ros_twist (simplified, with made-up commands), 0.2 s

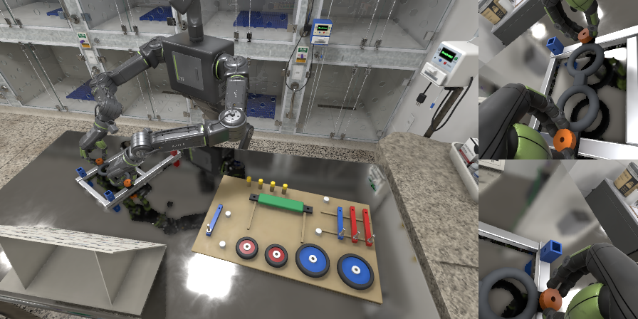R 572 -101 46, 5 -1 -100, 91 -42 5, 19, tips 14 29 124, 24 64 125, 6 63 125, -10 42 56, -22 41 51. L 587 90 44, 2 -3 -100, -52 85 -4, 19, tips 15 -29 124, 24 -64 125, 6 -63 125, -10 -41 58, -21 -40 52. Base. Camera 870 755 725, -61 -39 -69, -54 84 1

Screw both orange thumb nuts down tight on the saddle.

right_twist: {linear: {x: -0.001, y: 0.002, z: 0.000}, angular: {x: -0.03, y: -0.01, z: -1.32}}
right_gripper: {position: 0.005}
right_thumb: {thumb_x: 0.000, thumb_y: 0.000, thumb_z: 0.000}
right_index: {index_x: 0.000, index_y: 0.000, index_z: 0.000}
right_middle: {middle_x: 0.000, middle_y: 0.000, middle_z: 0.000}
right_ring: {ring_x: 0.000, ring_y: 0.000, ring_z: 0.000}
right_little: {little_x: 0.000, little_y: 0.000, little_z: 0.000}
left_twist: {linear: {x: -0.001, y: -0.003, z: -0.001}, angular: {x: -0.03, y: 0.00, z: -1.33}}
left_gripper: {position: 0.004}
left_thumb: {thumb_x: 0.000, thumb_y: 0.000, thumb_z: 0.000}
left_index: {index_x: 0.000, index_y: 0.000, index_z: 0.000}
left_middle: {middle_x: 0.000, middle_y: 0.000, middle_z: 0.000}
left_ring: {ring_x: 0.000, ring_y: 0.000, ring_z: 0.000}
left_little: {little_x: 0.000, little_y: 0.000, little_z: 0.000}
cmd_vel: {linear: {x: 0.000, y: 0.000}, angular: {z: 0.00}}
